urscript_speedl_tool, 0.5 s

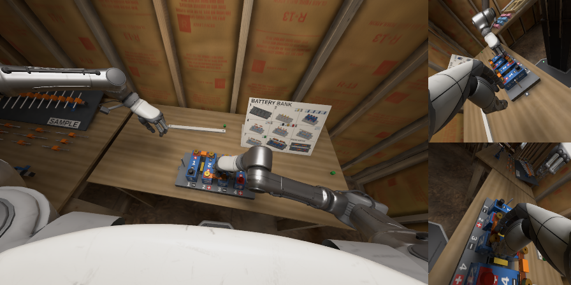R 45 621 248, 2 100 1, -93 1 36, 27, tips 15 29 134, 26 72 135, 6 72 135, -11 43 71. L -256 499 405, 0 100 0, -96 0 29, 28, tips 15 -28 134, 26 -72 135, 7 -73 135, -11 -44 71. Base. Head 5 55. Camera 761, 0 82 57, 100 0 0

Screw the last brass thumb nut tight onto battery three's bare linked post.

speedl(in_tool([0.001, 0.000, 0.000, -0.01, 0.00, -1.99]), a=5) # right
rq_move(189) # right
set_thumb([0.000, 0.000, 0.000]) # right
set_index([0.000, 0.000, 0.000]) # right
set_middle([0.000, 0.000, 0.000]) # right
set_ring([0.000, 0.000, 0.000]) # right
speedl(in_tool([0.000, 0.001, 0.000, 0.00, 0.00, 0.00]), a=5) # left
rq_move(185) # left
set_thumb([0.000, 0.000, 0.000]) # left
set_index([0.000, 0.000, 0.000]) # left
set_middle([0.000, 0.000, 0.000]) # left
set_ring([0.000, 0.000, 0.000]) # left
set_base([0.000, 0.000, 0.000])
set_head([0.00, 0.00])
